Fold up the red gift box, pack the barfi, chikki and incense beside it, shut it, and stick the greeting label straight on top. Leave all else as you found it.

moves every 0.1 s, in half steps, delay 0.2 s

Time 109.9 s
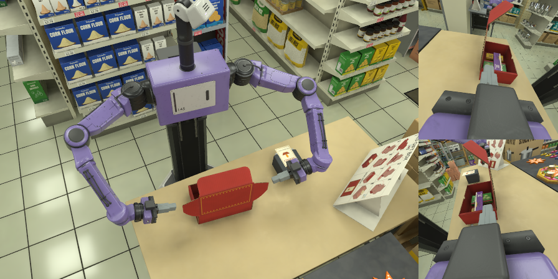C550 R457795417593526526527500404000e363742463 L556795445407526473472500596000e598749537

R519498509 L479498498
R517498510 L481496499
R516500506 L482500497
R512502505 L485502498
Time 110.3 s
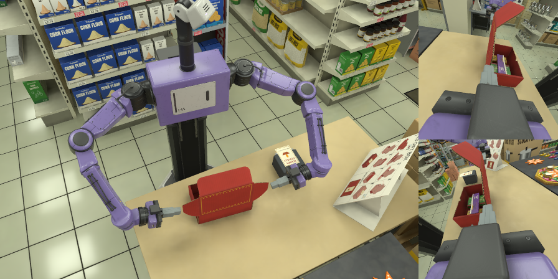C550 R461795414593526526527500404000e367742460 L553795440407526473472500596000e597750533

R509500510 L487502504
R507500523 L484500517
R508500535 L478500527500502500500
R508500543e478502519 L472500533
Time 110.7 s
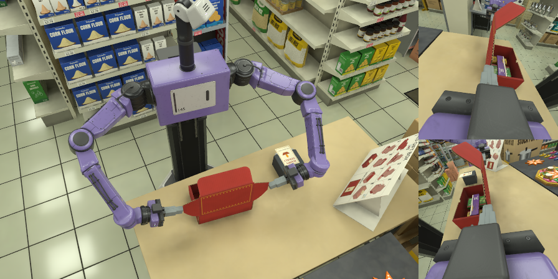C550 R463795415593526526527500404000e367742460 L552795440407526473472500596000e597750533

R512500549 L466500535
R514502550 L464502535
R514504548 L464502533
R517504545 L461504530
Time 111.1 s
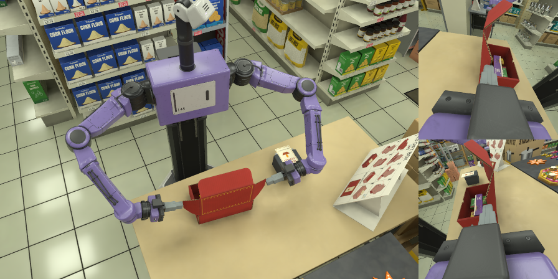C550 R463795421593525526527500404000e363742463 L549795445407526473472500596000e598749538

R523502543 L458502527
R533502543 L452502520
R541500540 L446502513
R549500534 L441500504
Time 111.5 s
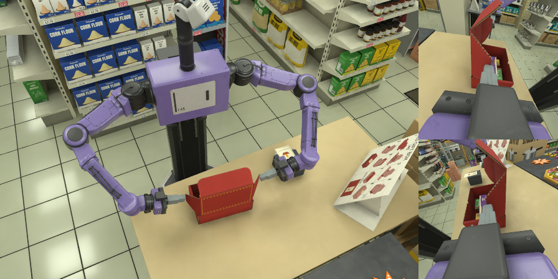C550 R465795429593526526527500404000e360742466 L543795451407526473472500596000e599748542

R558500527 L438500495
R563500517 L439500482e493514477
R560500508 L445500476
R543500505 L461500480
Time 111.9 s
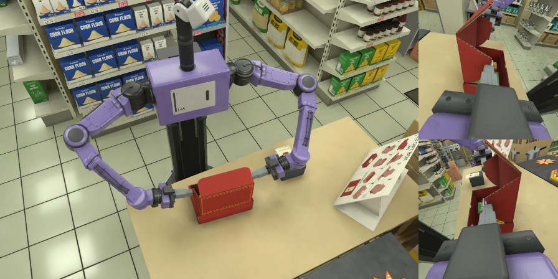C550 R473795435593526526527500404000e362742464 L533795452407526473473500596000e599748542

R516500499 L487500491
R465500493 L533498514
R420500487 L575498531
R391500475 L605500535
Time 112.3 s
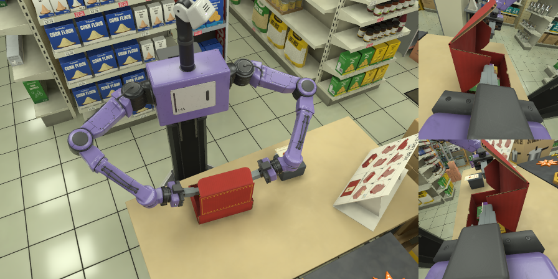C550 R481795436593526526527500404000e366743461 L526795449407526474473500596000e598750538

R395500459500500500520 L611500518500500500520
R431500426 L596500471
R475500397500498500540 L574500425500500500540
R515500398500498500540 L542502407500500500540
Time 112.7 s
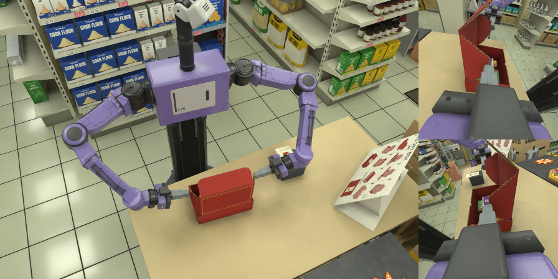C550 R466795432593526526527500404003e359741467 L540795453407526473472500596003e600747545

R530502421500500500525 L518502418500500500525
R525500457 L502500449
R517498487 L490496480
R536496511 L462496490e495508491
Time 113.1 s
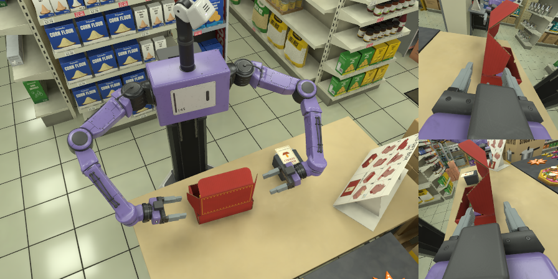C550 R465795416593526527528500404068e367742460 L550795441407525474473500596068e597749534

R565498525 L430498487e494508487
R585500536 L409502486e494508485
R584502541500500500490 L408502491500500500490e494504487
R574500541 L416500497e495504491
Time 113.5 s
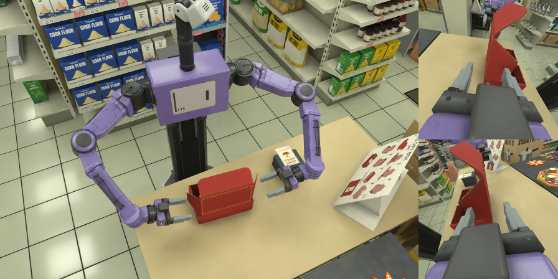C550 R471795416593525526527500404068e370743458 L544795437407526473473500596068e596751530

R560498537500500500488 L427498500500500500489e495504491
R541498522 L453498495
R524498504500500500479 L476500490500500500479
R511500488 L498500486
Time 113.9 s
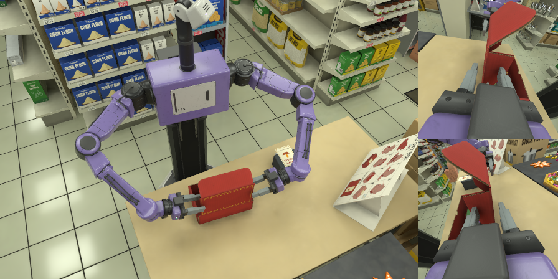C550 R484795423593526527527500404046e374743455 L530795436407526474473500596046e595751528

R506502486 L504500484500498500497
R503502489
hold
hold
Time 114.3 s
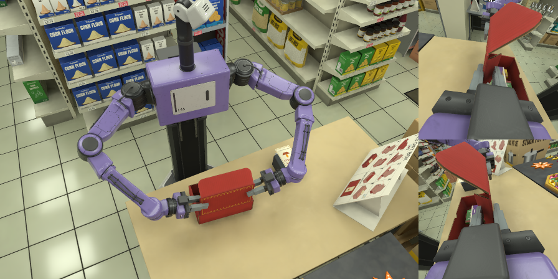C550 R487795423593525527528500404026e377743454 L527795434407525474473500596024e594752526

R499502498500500500490 L499500498500500500490
R499502498500500500490 L499500498500500500490
R500500500500500500492 L500500500500500500493
R500500500500502500492 L500500500500500500493
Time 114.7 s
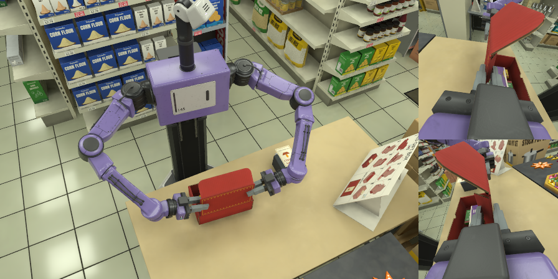C550 R487795422593525527528500404017e377744454 L527795433407525473473500596014e594752526

R501500502500502500495
R500500500500502500495
hold
hold
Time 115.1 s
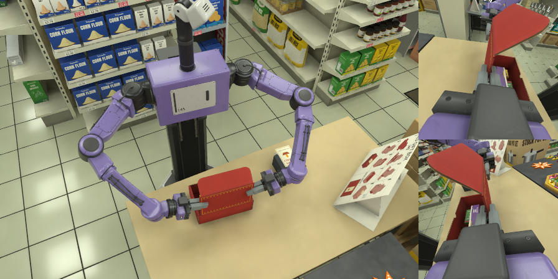C550 R487795422593525527528500404009e377744454 L527795433407525474474500596009e593752525

R501500498
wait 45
R503500497
hold
hold
R500504508487504497500 L497504511488496495500
R497506519473506493500 L494506523474496491500
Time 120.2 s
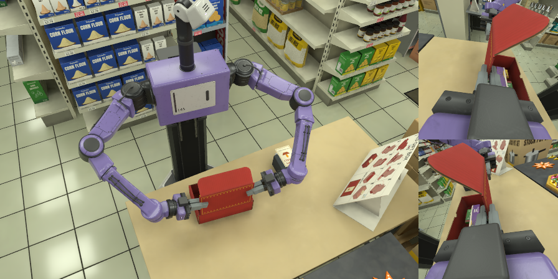C550 R487795422592525529529500404008e378744453 L527795433407525475474500597009e593752525

R494510529462506490500 L492510531464498489500
R492512531459506489500 L491512534459498489500
R494516529459504489500 L492516531459498489500
R493518527459504487500 L492518529457498489500
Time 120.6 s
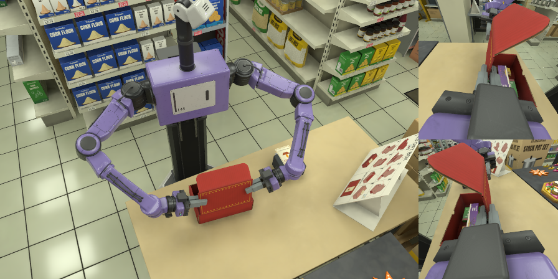C550 R486795426594525524529484406008e374744455 L526795437408525470474516595009e595752529

R495520526457504487500 L492520529457498489500
R495522526456504485500 L492522529457498487500
R494524524456504485500 L493524527457498487500
R494524524456504485500 L493524527457498489500
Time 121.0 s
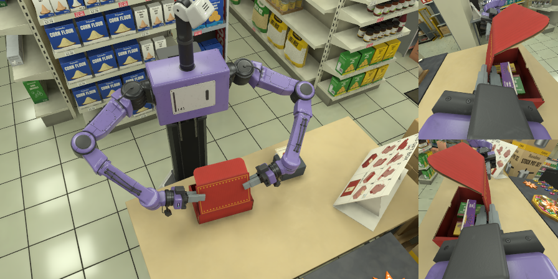C550 R484797432595524517527456414008e367748461 L525797444410523463476545586009e597754538

R496526522458504485500 L493524525458498491500
R495524520463504486500 L494524523462498492500
R494520516476504488500 L496518514474498495500
R493514512490504493514
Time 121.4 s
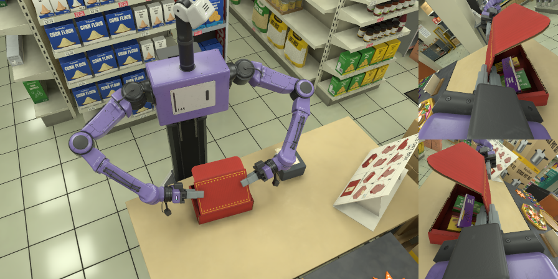C550 R483801436597521512523436427008e364751464 L523801448412520458480564574009e598756543

R485514506508502498500 L500504500
R474514503519502503521
R456514492531502506500 L500502500501500502500
R439510482536500509511
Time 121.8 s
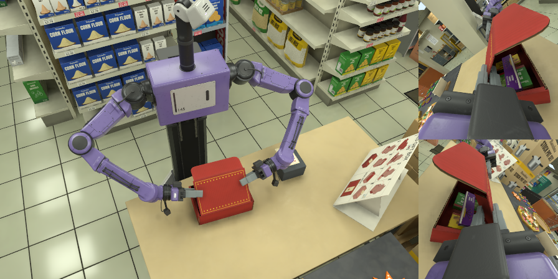C550 R481803438598519510521431430037e362754467 L523802449412519456481571568009e598757545

R418506469538500510500
R412500467537500512504
R434480481529500523500
R469458502520500534504
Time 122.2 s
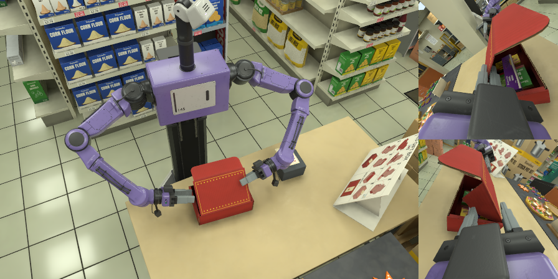C550 R470805435597522513523448418058e359750469 L523802449412519456482571568009e598757545

R497440519512502542500
R507436525509502545503
R507434525509502545500
R507434523509502545504e496460501
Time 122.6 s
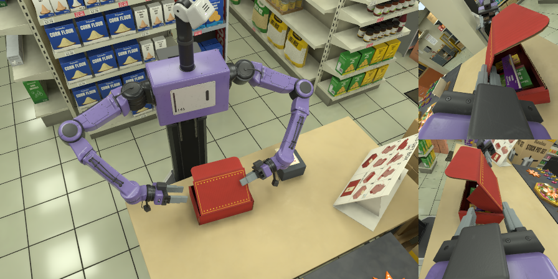C550 R464797436589542516532466412065e354740473 L523802449412519457482571568009e598757545

R508438523509502547500
R513444523509502547504
R521454523509502547500
R527464523509504547503
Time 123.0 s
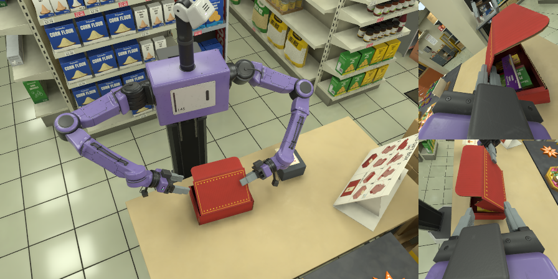C550 R466786440575563518538480410073e354733472 L523802449412519457482571568009e598757545

R538478523509504545500
R544488523509504545504
R552500523509502545500
R558508523509502547503
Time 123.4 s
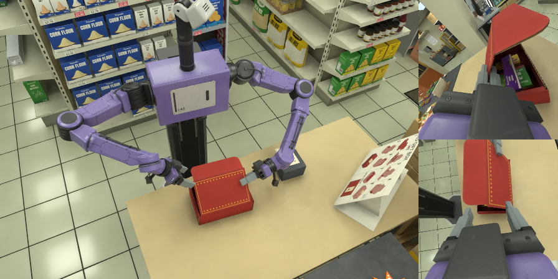C550 R470781444558579520540494409080e360726466 L523802449412519457482571568009e598757545

R563514524509502547500e627442443
R565516525507502546504
R567516525508504543500
R567516525509504545504
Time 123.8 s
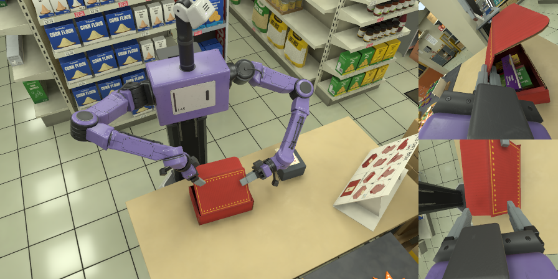C550 R480782448535591524538510408087e379714456 L523802449412519457482571568009e598757545

R565516523509504545500
R563518524508502543500
R556528522507502540500
R549542517505500534500
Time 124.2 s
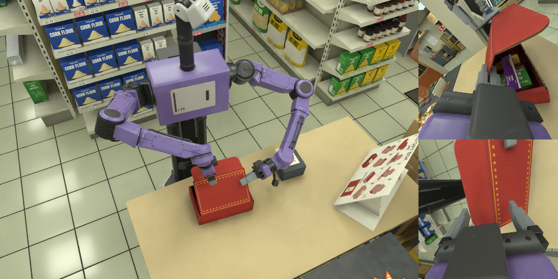C550 R492785452509595528532524408091e405707451 L523802449412519456482571568009e598757545

R532552512504500522500e581532500
R518552505498500509500
R506544500485502498500
R501532496468500490496
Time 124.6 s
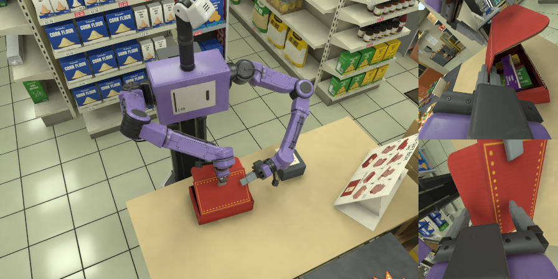C550 R499792455491595531526533409091e426708452 L523802449412519457482571568008e598757545

R502522493457500487500
R504518491453500486489
R503516489453500486500e503452524
R505514488453500486489e510454528
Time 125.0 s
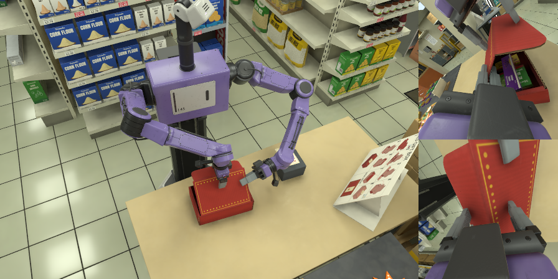C550 R500798454497599510527511404077e427705454 L523802449412519457482571568008e598757545

R504512486457500487500 L501500498
R505510488464500489490
R503508487469500492492
R503506489473500493500
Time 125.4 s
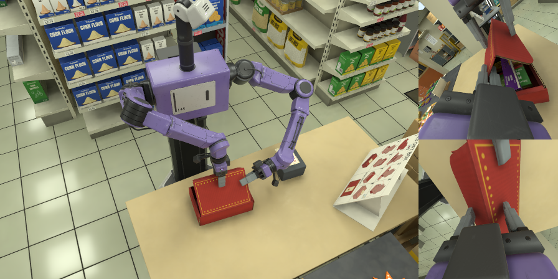C550 R500800452504599487527486405059e428699457 L523802449412520456482571568008e598757545

R502504491480500495500
hold
hold
R501504496498500501493
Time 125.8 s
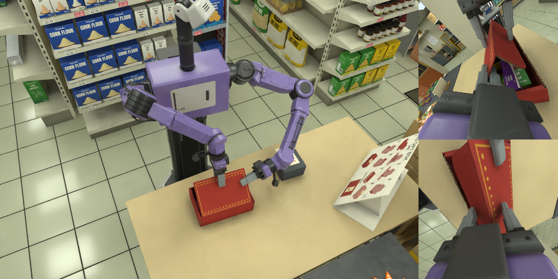C550 R501800451508596473526472408059e432694462 L523802449412519456482571568008e598757545

hold
hold
hold
R499502498500500500497
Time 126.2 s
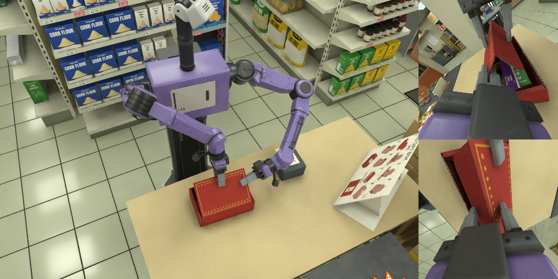C550 R501801451509596472526471408053e433693463 L523802449412519456482571568008e598757545

hold
hold
R497514505489502497500 L498506507487500499500
R497524511476502494500 L496514514476500496500
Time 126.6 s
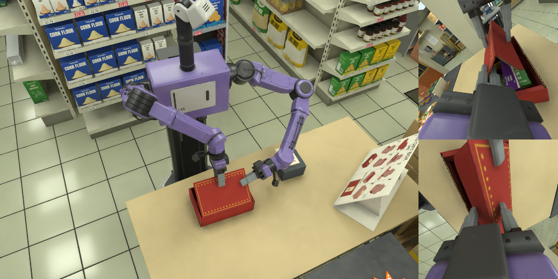C550 R501801451509595472527470408051e433693463 L523802449412519456482571568008e598757545

R494536516466502491500e569480551 L495522518465500493500
R494538516464502491500e571496544 L495524518462500492500e492530523
R494540516462500490496e566518529 L493526519460500492500e486538525
R496538514464500489509e561532516 L494526514465500493500e479556535
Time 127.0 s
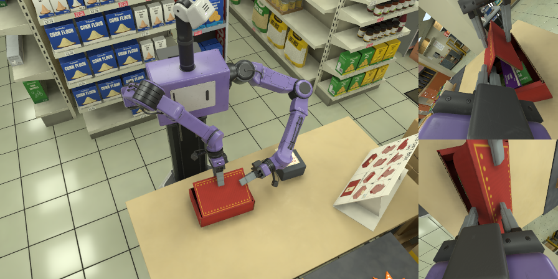C550 R500804453512590458525457413052e439690468 L523805451413516454485581557008e597759547

R498528509474500491490e541530507 L497520513481500497500e482546530
Re521518500 L503514512499500502514
L522508512521500509500
R500502500500502500507 L534506509526500511500
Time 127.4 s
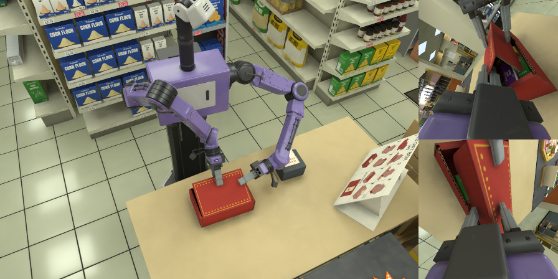C550 R500810455517580442522440423047e450693472 L522809453414513451489590542011e595766552

R500502500
L513502503509500504500
hold
hold
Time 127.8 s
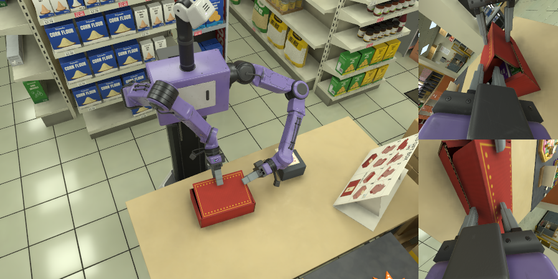C550 R500810455517579442522439424052e451694472 L526810455413514453485584552023e595765553

hold
R500500500500500500500 L500500500
hold
hold
